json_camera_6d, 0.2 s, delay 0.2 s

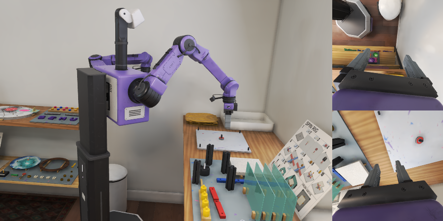R 334 71 1548, 1 96 28, 20 -28 94, 44. L -147 -149 1982, -5 96 29, 21 -27 94, 94. Base. Camera 666, 5 -96 -29
{"right": {"position": [0.334, 0.071, 1.548], "rotation": [-0.981, -0.044, 0.191, 0.195, -0.280, 0.940], "gripper": 0.044}, "left": {"position": [-0.147, -0.149, 1.982], "rotation": [-0.977, -0.103, 0.188, 0.210, -0.271, 0.940], "gripper": 0.094}, "base": [0.000, 0.000, 0.000]}

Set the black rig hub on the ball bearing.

{"right": {"position": [0.293, 0.104, 1.433], "rotation": [-0.981, -0.068, 0.183, 0.194, -0.271, 0.943], "gripper": 0.044}, "left": {"position": [-0.147, -0.149, 1.981], "rotation": [-0.977, -0.103, 0.188, 0.210, -0.272, 0.939], "gripper": 0.094}, "base": [0.000, 0.000, 0.000]}
